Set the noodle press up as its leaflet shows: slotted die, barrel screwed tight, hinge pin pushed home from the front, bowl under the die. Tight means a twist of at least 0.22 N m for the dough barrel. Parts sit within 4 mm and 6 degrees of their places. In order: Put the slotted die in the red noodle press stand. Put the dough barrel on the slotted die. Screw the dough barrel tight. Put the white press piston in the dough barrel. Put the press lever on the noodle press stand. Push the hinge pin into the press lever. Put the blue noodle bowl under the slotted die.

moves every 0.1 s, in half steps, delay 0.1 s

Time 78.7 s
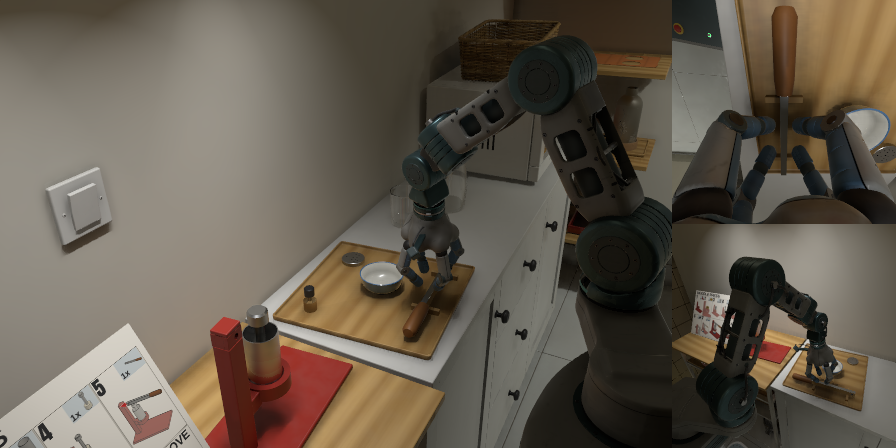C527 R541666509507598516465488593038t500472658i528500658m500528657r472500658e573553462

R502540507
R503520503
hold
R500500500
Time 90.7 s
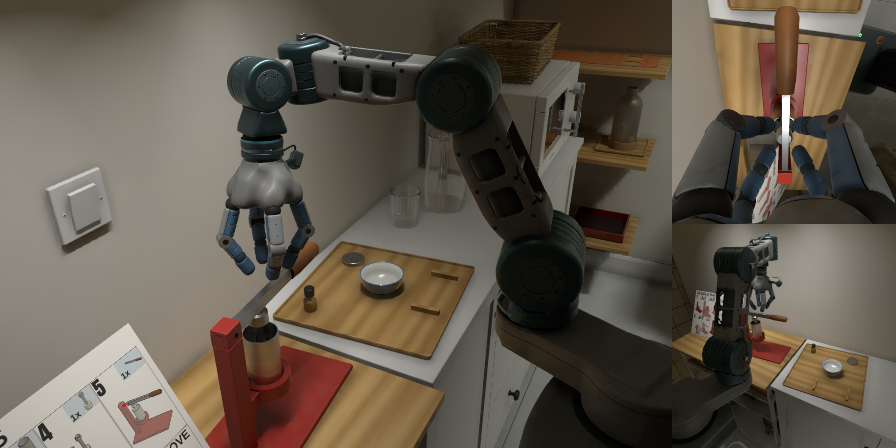C527 R469613442496599487536489407038t500471657i529500657m500528658r471500657e537550440

hold
R500502500
hold
R502498507502502501500t500498500i502500500m500502499r498500500
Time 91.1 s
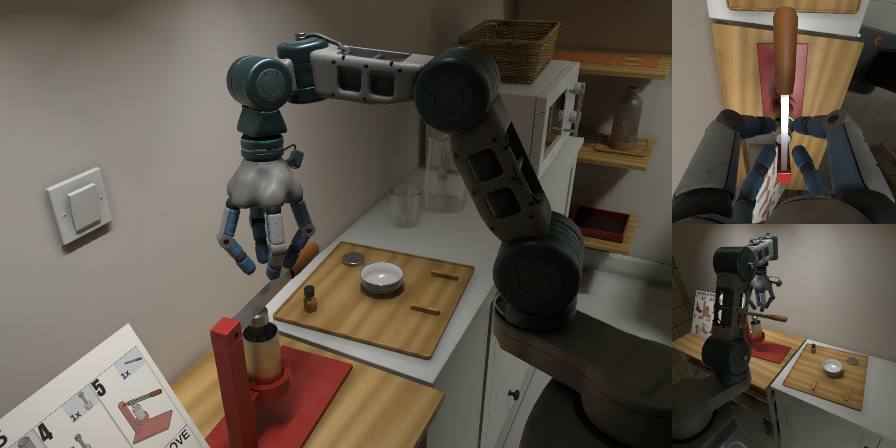C527 R470613442497599487536489407038t500471657i529500657m500528658r471500657e537550440

R511496515506504505500m500502499
R519494521510506510500m500502500e571494514
R527488524511506515500e583490503
R530484530516510518500e592486492
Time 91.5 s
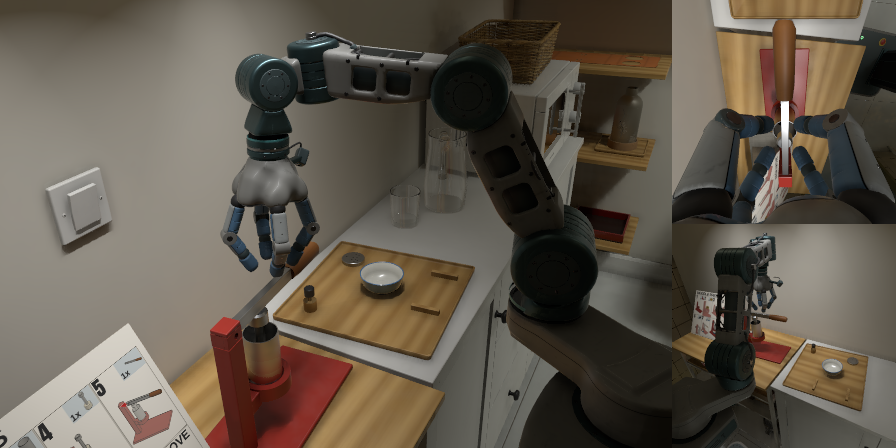C527 R472612445492599492533495406042t500469657i531500657m500530657r470500657e549549443

R538484539521514522500
R551484552524516525500
R554488560524518525500
R556498567524520525500
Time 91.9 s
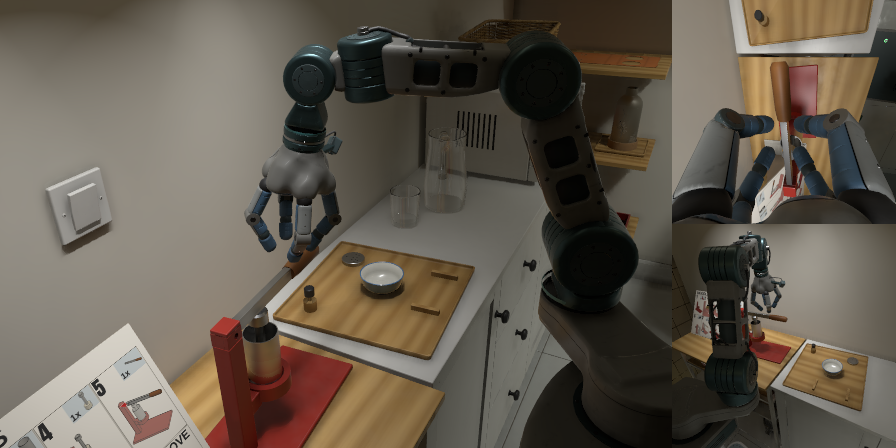C527 R480609454477597506523512404042t500469657i531500657m500531658r470500657e569545440

R561508574522522523500
R563524578516524521500
R560538578512526517500
R549552579505526512500
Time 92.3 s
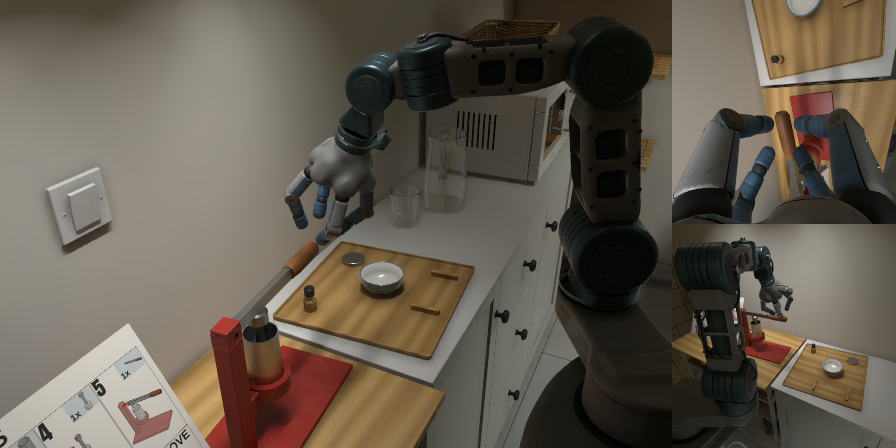C527 R492612471464590524504527404043t500469657i531500657m500531658r470500657e586543440

R537564577502526510500
R516576575498526506500
R497582570496524502500
R478582565491524495500
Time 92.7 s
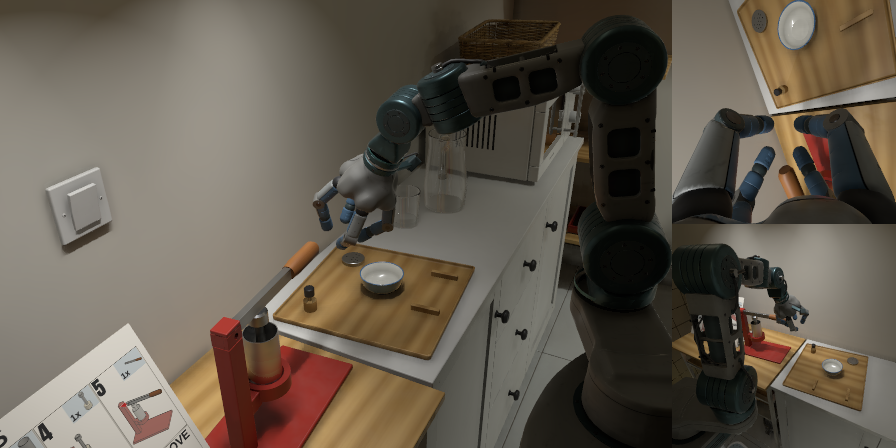C527 R498627487464588531484527405043t500469657i531500657m500531658r470500657e582544443

R460580558486526491500
R447572549485528487500
R437564542484526482500
R434560536484526479500e379564543
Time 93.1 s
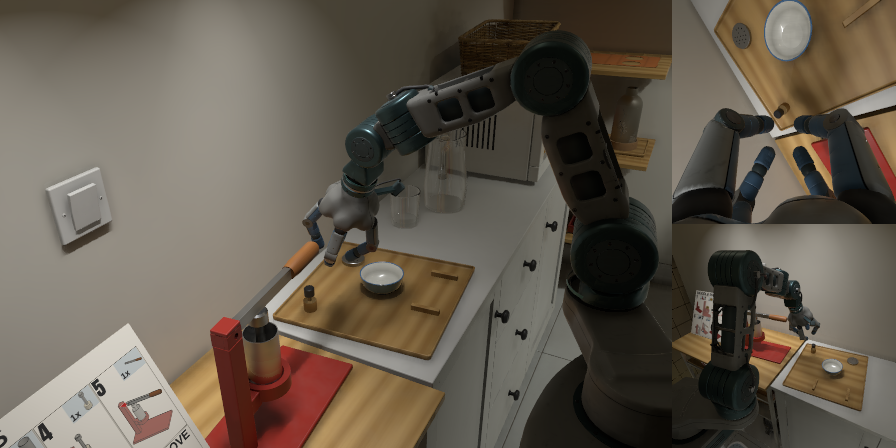C527 R490643499477593528468520407043t500469657i531500657m500531658r470500657e559552453

R436564533485524480500
R457566527490516487500
R476562517
R492538509500502500500
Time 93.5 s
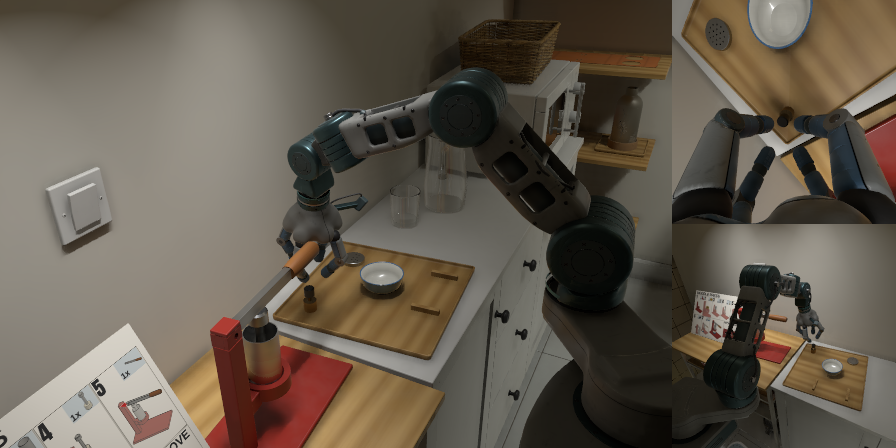C527 R479657505493598521457516411043t500469657i531500657m500531658r470500657e541565460

hold
R500502500502500501500
hold
hold
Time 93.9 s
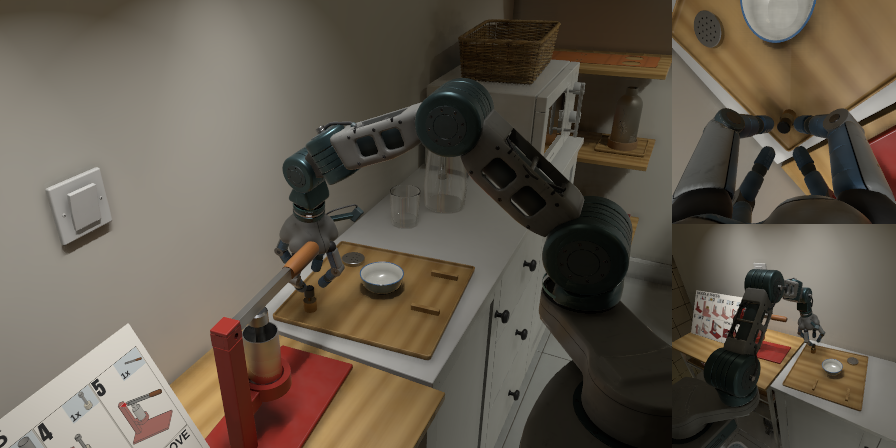C527 R479660506493597521457516411043t500469657i531500657m500531658r470500657e540566460

R499524504
R496546507
R495550509
R496536507
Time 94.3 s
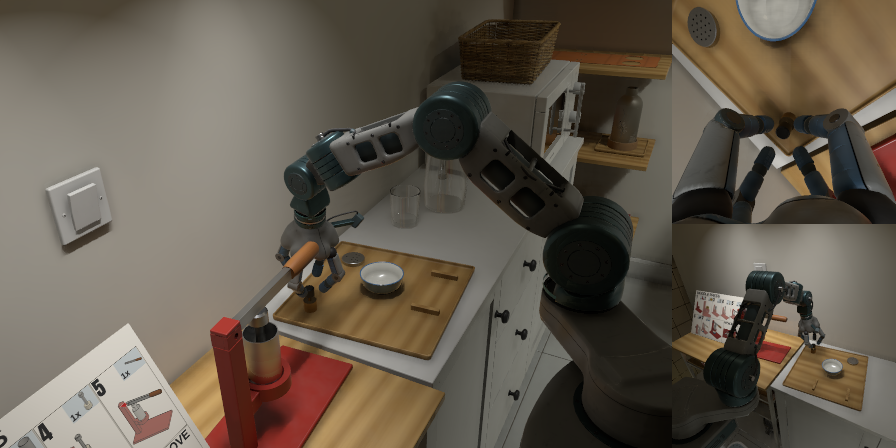C527 R478666507493597521457516411043t500469657i531500657m500531658r470500657e538569462

R499518504
hold
hold
hold
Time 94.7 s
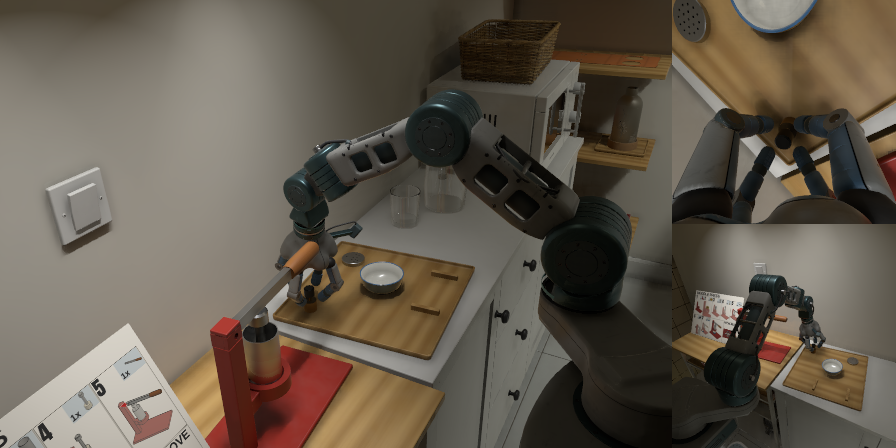C527 R478670507492597521457516411043t500469657i531500657m500531658r470500657e537570462

Rt500504500i496500500m500495500r504500500
hold
Ri496500500m500495500r504500500
Rt500504500i496500500m500495500r504500500
Rt500504500i496500500m500495500r504500500
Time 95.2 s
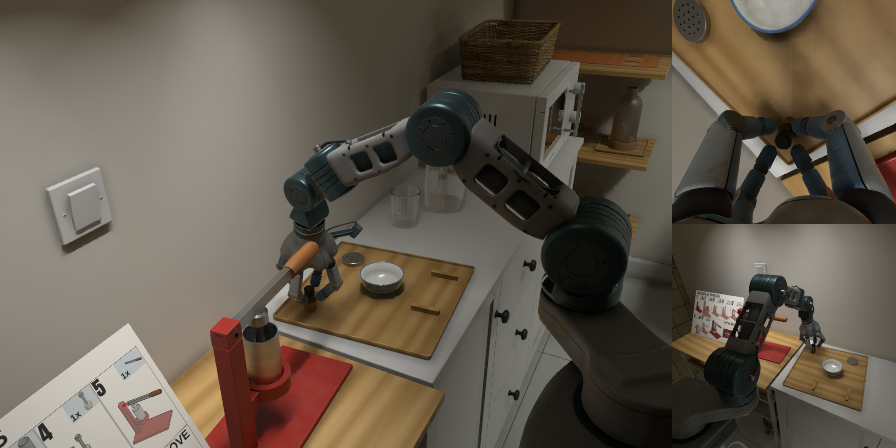C527 R478670508492597521457516411034t500473657i527500657m500526658r473500657e537570462

Rt500504500i496500500m500495500r504500500
Rt500504500i496500500m500495500r504500500
Rt500504500i496500500m500495500r504500500
Rt500504500i496500500m500495500r504500500
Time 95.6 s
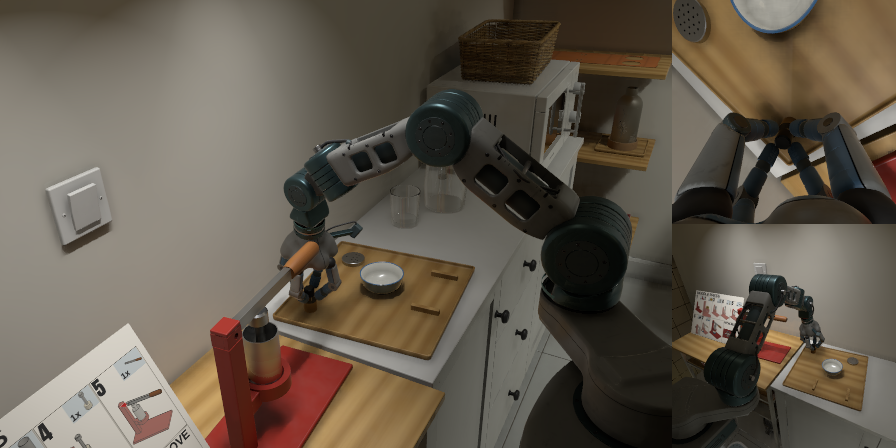C527 R478670508492597521457516411022t500479657i522500657m500520658r478500657e537570462

Rt500504500i496500500m500495500r504500500
Rt500499500i496500500m500500499r504500500
Ri501500500m500500499r502500500
Rt500505498i494500497m500491496r506500497
Rt500510496i487500493m500484493r513500493
